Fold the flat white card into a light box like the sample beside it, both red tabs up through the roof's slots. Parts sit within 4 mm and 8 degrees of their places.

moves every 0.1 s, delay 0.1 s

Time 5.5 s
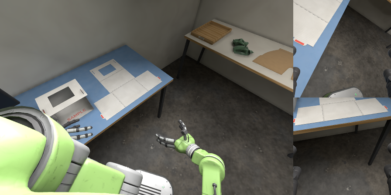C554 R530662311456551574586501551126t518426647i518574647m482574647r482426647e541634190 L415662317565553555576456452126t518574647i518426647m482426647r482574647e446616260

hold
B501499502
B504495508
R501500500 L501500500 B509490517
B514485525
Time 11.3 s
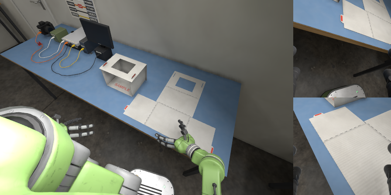C554 R530662311456551574586501551126t518426647i518574647m482574647r482426647e541634190 L417663320567555550574453453126t518574647i518426647m482426647r482574647e446616261

L520504525489502499500e500507506
Re500501500 L525505529487502500500e501507507
Re500499500 L531505532487502501500e502508508
Re500498500 L536504534487502502500e502508509
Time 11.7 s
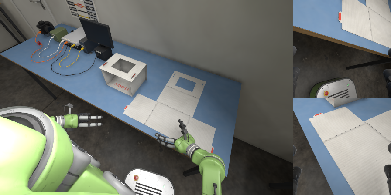C554 R530661311456551574586501551126t518426647i518574647m482574647r482426647e541633190 L427665331569562537572444460126t518574647i518426647m482426647r482574647e446618263

Re500498500 L541505535487501503500e504508510
Re500498500 L547504535488500504500e505509510
R501500499e500498500 L552503534490499505500e507509510
Re499498500 L557502532492499506500e508509509
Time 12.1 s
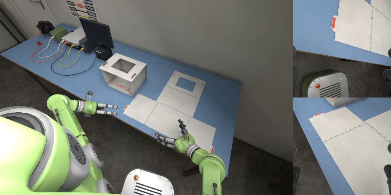C554 R530661311456551574586501551126t518426647i518574647m482574647r482426647e541632190 L445667346566572523575441470126t518574647i518426647m482426647r482574647e447621268

L560501529493498506500
L562499524495498506500
L563497519498498505500
L562496515500498504500
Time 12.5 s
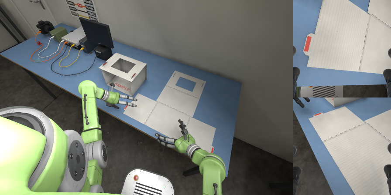C554 R530661311456551574586501551126t518426647i518574647m482574647r482426647e541632189 L471667358558580516581446477126t518574647i518426647m482426647r482574647e451623272

L560495511501498502500
L555494506502498501500
L549494503502498501500
L542494500502499500500
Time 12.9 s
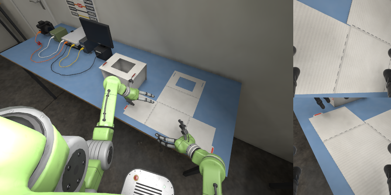C554 R530661311456551574586501551126t518426647i518574647m482574647r482426647e541632189 L496666362555582518583449479126t518574647i518426647m482426647r482574647e456623274

L534494499502499499500
L524495498
L513497498
L505499499
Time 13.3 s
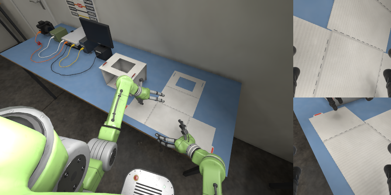C554 R530661311456551574586501551126t518426647i518574647m482574647r482426647e541632189 L509664362554581520584449479126t518574647i518426647m482426647r482574647e459622275

Le501523502
L500499499501500500500
hold
Rt500502500i500498500m500498500r500502500 L500500500t500498500i500502500m500502500r500498500
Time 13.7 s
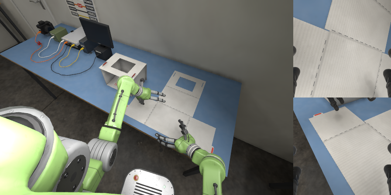C554 R530661311456551574586501551126t518426647i518574647m482574647r482426647e541632189 L510663362554581521584450478126t518574647i518426647m482426647r482574647e459622274

R501500501500501500500t500508500i500492500m500492500r500508500 L501501503t500492500i500508500m500508500r500492500
R502500503499502501500t500512500i500488500m500488500r500512500 L502501506t500488500i500512500m500512500r500488500
R504500505498502502500t500511500i500489500m500489500r500511500 L504503511t500489500i500511500m500511500r500489500
R506501507497503502500t500508499i500489499m500489499r500511499 L506505516t500492500i500511500m500511500r500489500
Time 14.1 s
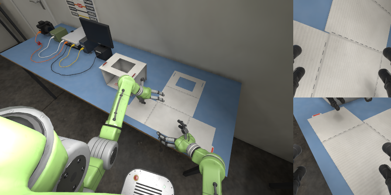C554 R531661312457552574587502550112t518436647i518564647m482564647r482436647e541632190 L510664364555581521584450478112t518564647i518436647m482436647r482564647e459623276

R507502509496505503500t500506500i500489500m500489500r500511500 L507506518t500494500i500511500m500511500r500489500
R509502511496506503500t500505500i500489500m500489500r500511500 L507505519t500495500i500511500m500511500r500489500
R511501514495507504500t500506500i500495500m500495500r500505500 L507505519t500495500i500510500m500510500r500490500
R512501516494509505500t500507500i500496500m500496500r500504500 L507505519t500493500i500504500m500504500r500496500
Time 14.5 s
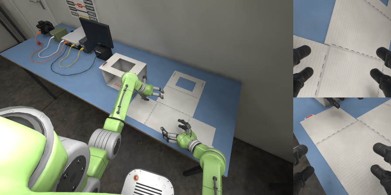C554 R535662316460554574590509543091t518444647i518551647m482551647r482449647e541634194 L514667372555581520583449478091t518556647i518449647m482449647r482551647e461622283

R514502517494509505500t500508500i500496500m500496500r500504500 L507505519t500492500i500504500m500504500r500496500
R514502517494509505500t500500501i500494500m500494500r500506500 L507505519t500499500i500504500m500504500r500496500
R515502517493510505500t500511500i500476498m500476498r500524498 L507505518t500490500i500523498m500523498r500477498
R515502516493510505500t500501500i500499500m500499500r500501500 L506505518t500499500i500501500m500501500r500499500
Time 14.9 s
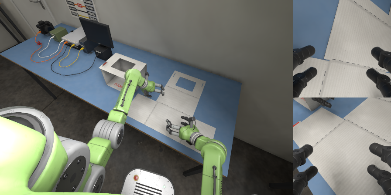C554 R541663324465558574594520529080t518450647i518546647m482546647r482454647e543637203 L517670381555581520583449478079t518550647i518454647m482454647r482546647e464620292

R515502515493509505500t500503499 L505506516t500494500i500504500m500504500r500496500
R516501514494509505500 L504508512501499499500t500501499i500489500m500489500r500511500
R517502511494509505500 L502511506
R519501507494509505500 L500514502
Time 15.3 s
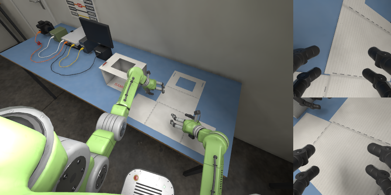C554 R548664331470562572594530513075t518454646i518545647m482545647r482455647e545638211 L519673387555581521583449479071t518545647i518458647m482458647r482542647e466619299

R521502502494508504500 L499514500t500501500
R523502499494508504500 L499514499
R523502496495508504500 L499512499
R524501495495507504500 L499510498
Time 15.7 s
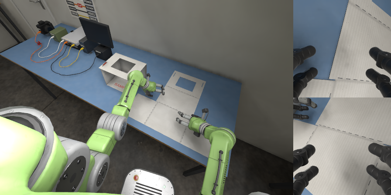C554 R558666332474567570593538499076t518454646i518546647m482546647r482454647e545639217 L519680388555581521583449479076t518546646i518454646m482454646r482546646e466621300

R525501493495507504500 L499507498
R526502492495507504500 L499505498
R526502492495507503500 L499502497
R526502493494507503500 L498501496
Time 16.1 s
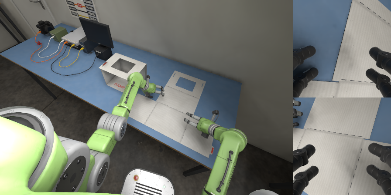C554 R569667329477570567589543486076t518454646i518546647m482546647r482454647e545638221 L519682387555581522583449478076t518546646i518454646m482455646r482546646e466622300

R526502493494507504500 L497501493
R525502492495507504500 L495501490m500497501
R526501492495508504500 L494501487
R525501492495507504500 L494501486m500495501
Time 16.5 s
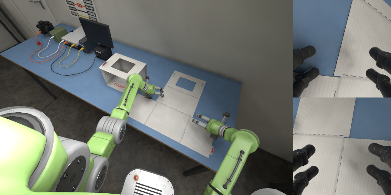C554 R580668326479574564584547474076t518454646i518546647m482546647r482454647e546638225 L517682385555581522583449478076t518546646i518454646m482457646r482546646e465622297

R525502492495507503500 L493501485
R526502493495507503500 L493501484m500494500
R525502493495507504500 L493501484
R524501493495507504500e512500512 L494502485m500494500
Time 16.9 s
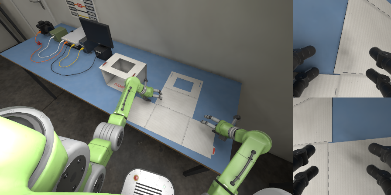C554 R592669322481577561578549461076t518454646i518546647m482546647r482454647e550637230 L514682379555581522583449478076t518546646i518454646m482456647r482546646e463624291

R521501494495506503500e511500510 L495502488m500493500
R518501495496505502500e510500509 L496501491
R514501496497504502500 L497500495
R512501496497504501500 L498498497m500493500
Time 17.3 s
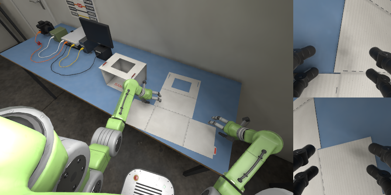C554 R600669320482580557572551452076t518454646i518546647m482546647r482454647e554636235 L512682375555581522583449478076t518546646i518454646m482455647r482546646e461625286

R509500497498503501500 L496493497
R505499497 L492488495
R502499498 L485484489m500500499
L478482483m500504499
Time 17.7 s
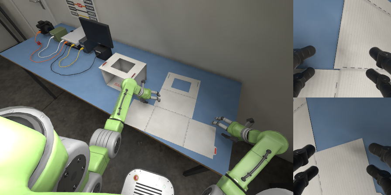C554 R604670319482581556569551449076t518454646i518546647m482546647r482454647e557636236 L510678373555581522583449479076t518546646i518454646m482449647r482546646e461625284

L473483482m500504500
L468486484m500503500
L463490489
L459493495499499500500
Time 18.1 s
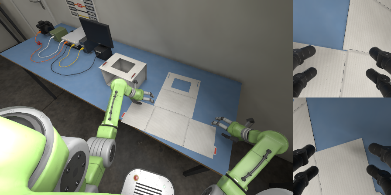C554 R604670319482581556569551449076t518454646i518546647m482546647r482454647e557636236 L498672367555581522583449479076t518546646i518454646m482453646r482546646e457624277

L459495503499496500500
Re500499500 L462496510500493500500e493501505
L471498512500493501500e495501506
L481499509500494501500e497500506
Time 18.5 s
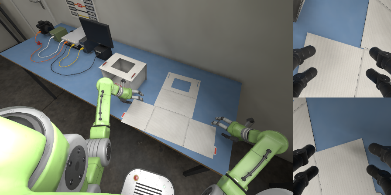C554 R604670319482581556569551449076t518454646i518546647m482546647r482454647e557635236 L481670369554580526584449485076t518546646i518454646m482454646r482546646e454623276

L491499505e498499503
L497499501e500500501
Le500500500
hold
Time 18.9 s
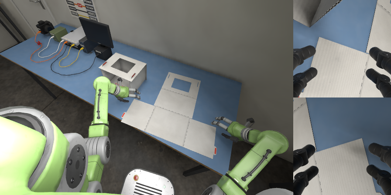C554 R604670319482581556569551449076t518454646i518546647m482546647r482454647e557635236 L477670371552581528585449488076t518546646i518454646m482454646r482546646e453623277

hold
hold
hold
R500499498 L500499498
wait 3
R498509499499500500500 L499509500
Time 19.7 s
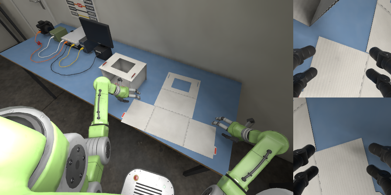C554 R604669319483581556569551449076t518454646i518546647m482546647r482454647e557635236 L478670371552581528585449488076t518546646i518454646m482454646r482546646e453623277

R496518499499501500500 L499518501
R495522499 L499521502
R496522498500501500500 L499520501500500500500
R497518498 L500518500
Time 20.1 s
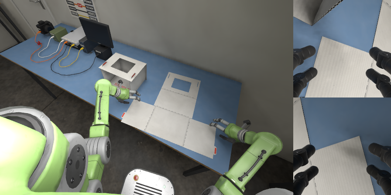C554 R603676319483582555569550447076t518454646i518546647m482546647r482454647e555637235 L477676372552581527585449488076t518546646i518454646m482454646r482546646e453625278

R497515499 L501515499
R495508501 L504508497500500500500
R493503501 L507503495
R490503503 L509502495
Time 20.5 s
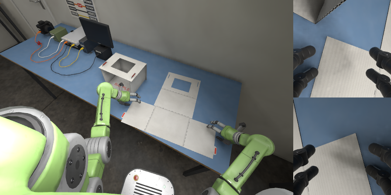C554 R602682319483582555569550447076t518454646i518546647m482544646r482454647e554638234 L478682372552581527585449488076t518546646i518454646m482455646r482546646e453627278

R489502504m500503500 L510502495m500498501
R491503502
Rm500497501 L505504496
Rm500494502 Lm500505501
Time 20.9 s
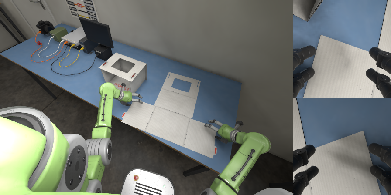C554 R599681321485582555570549447076t518454646i518546647m482551645r482454647e553638234 L481681371551582528586450487076t518546646i518454646m482449646r482546646e454627277

Rm500493502 Lm500507502
Rm500492502 Lm500508502
R496503499m500491502 L502503497m500509502
R496500500m500490501 L503500497m500510501
R496495500 L503495497m500511501
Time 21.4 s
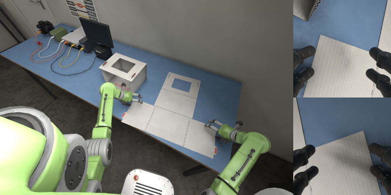C554 R599681321485582555570548447076t518454646i518546647m482551646r482454647e553638234 L481681371551582527586451487076t518546646i518454646m482449647r482546646e454626277

R496488500m500488501 L502488497m500513500
R496480500m500485501 L503479497m500515500
R495475500501499502500m500483500 L504475496500501498500m500517500
R492472501501495502500m500482500 L507473494500505498500m500518500
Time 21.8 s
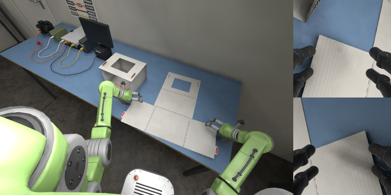C554 R598676320484582555569549447076t518454646i518546647m482554647r482454647e553637233 L481676370551582527586450488076t518546646i518454646m482447647r482546646e454625276

R489471502501491501500m500480500e506495506 L510472493500509498500m500519499
R486472503501489501500m500480499e507497507 L512472491500511499500m500519499
R484473503502488501500m500479499e507495507 L514473490500512498500m500520499e501494506
R481475504502487502500m500478499e503497503 L517475489500513498500m500519499e501494507
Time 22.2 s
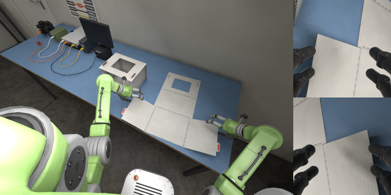C554 R595665321479582553575548455076t518454646i518546647m482552647r482454647e555635236 L484664368554581522584451477076t518546646i518454646m482450646r482546646e454621278

R479477505501487502500 L518477488500513498500m500519499
R477479506501487501500m500480499 L520478487500513498500m500518500
R475481507501487500500m500485500 L522481487500512499500m500515500
R473483508499490500500 L524484487500510501500m500509501
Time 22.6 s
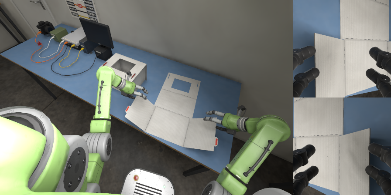C554 R587654322470582549583547471076t518454646i518546647m482542646r482454647e558632239 L490654364557581513578452461076t518546646i518454646m482459646r482546646e455618280

R475481509498493499500m500504501 L524482488500507503500m500491501
R474484509496497499500m500512501 L525483488498503504500m500486501e508497505
R474486510494500498500m500513501 L527485489497501505500e510498506
R473488512494501498500 L528489489497499506500
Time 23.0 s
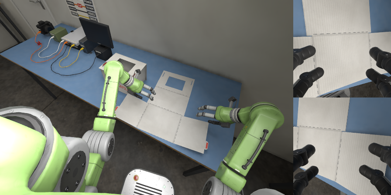C554 R576647326467584542587545478076t518454646i518546647m482536647r482454647e558628242 L501647358554584507576455454076t518546646i518454646m482461647r482546646e458615280

R474491513495501498500m500505500 L527492490497499505500e511496504
R477494510497501498500 L524494491499499504500e509502503
R482496507499500498500 L518495492e507503501
R489497503 L510497494500500501500
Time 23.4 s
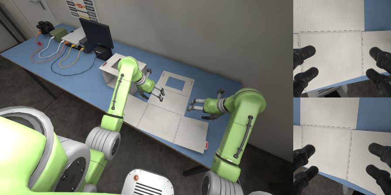C554 R565644331471589536588540473076t518454646i518546647m482545647r482454647e557625246 L512644354547588505580460456076t518546646i518454646m482455647r482546646e462615282

R496498500500500500500
hold
R500500499
hold
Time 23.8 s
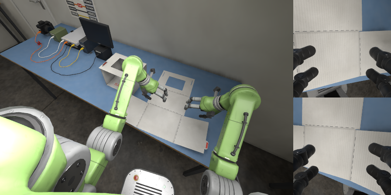C554 R562643333471589535588539473076t518454646i518546647m482546647r482454647e556624247 L515642353546589505581460456076t518546646i518454646m482455647r482546646e463614282

hold
R505501497500501501500 L489501502499498498500
R510502494501502503500 L476503505497497495500
R516504491501504506500 L462506507494495492500
R522506489501505507500 L452508510492493490500
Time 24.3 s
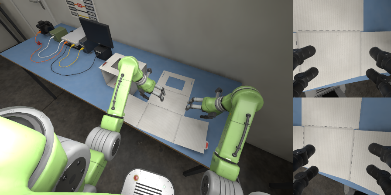C554 R564643331470588536587541472076t518454646i518546647m482546647r482454647e557625246 L510643354549587504580457459076t518546646i518454646m482455647r482546646e461614281

R526508488501505508500 L448509511491492489500
R528508487501505509500 L448509512492493489500
R529508486501506509500 L449510512492493490500e481498515
R529508486502506509500 L450512512492492490500e480500518
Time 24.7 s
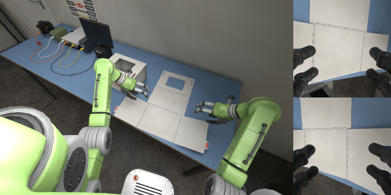C554 R575646327462583540579552467076t518454646i518546647m482546647r482454647e559625243 L489647359562578499575440474076t518546646i518454646m482455647r482546646e454613284

R529508487502506509500 L454518515492493491500e479500522
R528508487501506509500 L459525518493494492500e479501526
R528509487501506509500e511496500 L463530520494494493500e478503528
R528509487501506509500e506495500 L466532520495494493500e478505528
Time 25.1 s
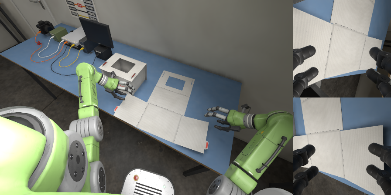C554 R588650321455576546567563461076t518454646i518546647m482546647r482454647e563625242 L470654366573568497567427489076t518546646i518454646m482455647r482546646e444613294

R526510487501506508500 L476531515497496495500
R523513488501505508500 L487529509498497498500
R519518490501504507500 L498524503
R515522492501504505500 L506517499
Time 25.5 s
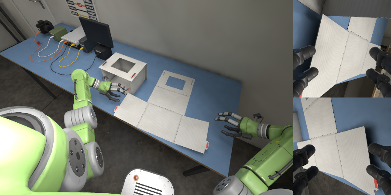C554 R599654316449569551555572458076t518454646i518546647m482546647r482454647e568623241 L459667373580560497560420498076t518546646i518454646m482455647r482546646e437614304

R511525494501504505500 L512509496
R509525495500503504500 L514502494
R507523495500502503500 L515500492
R504520497501502502500 L517499492m500499500
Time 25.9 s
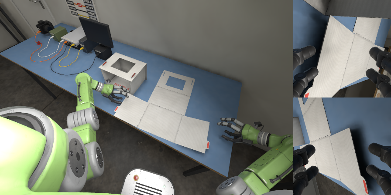C554 R604664314446564554546577456076t518454646i518546647m482546647r482454647e571626242 L463672372579561498561421499076t518546646i518454646m482455647r482546646e438617302

R502518498500502502500 L518500492
R500515498 L517500492
R499513499 L516499492
R499511499 L513499493
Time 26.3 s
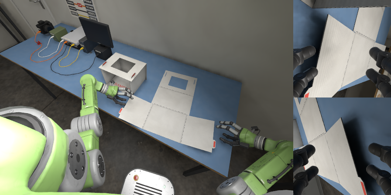C554 R605672313445562556542579455076t518454646i518546647m482546647r482454647e572628242 L470672369579562498562421499076t518546646i518454646m482454647r482546646e442619298

R499508500 L507501496
R498505499 L501503499
R499502499 L497506500
L496509500
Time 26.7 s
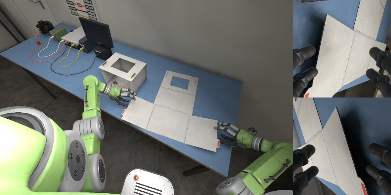C554 R605676314445562556543578455076t518454646i518546647m482546647r482454647e571630242 L473672368579562498562421498076t518546646i518454646m482454647r482546646e444620296

L498509500
L499507499
hold
L500501499
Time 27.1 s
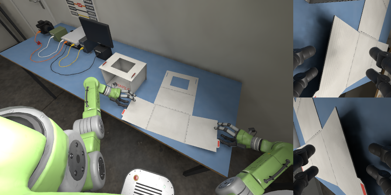C554 R605676313445562556543578455076t518454646i518546647m482546647r482454647e572630242 L473676368579561498561421498076t518546646i518454646m482454647r482546646e444621296

hold
L500499499
R499499500 L500499499
R498500502 L502499498500499500500
R496500505501499500500e501504502 L506500497500497500500e501500498
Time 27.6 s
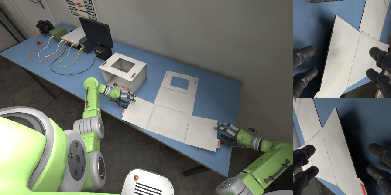C554 R605676314445562556543578455076t518454646i518546647m482546647r482454647e572630242 L473677368579561498561421499076t518546646i518454646m482454647r482546646e444621296

R494500509501497500500e502504505 L510500496500496500500
R491501512500496500500 L512499495500496500500
R489500512500497500500 L511497495
R487499510500498500500 L509494495500499499500
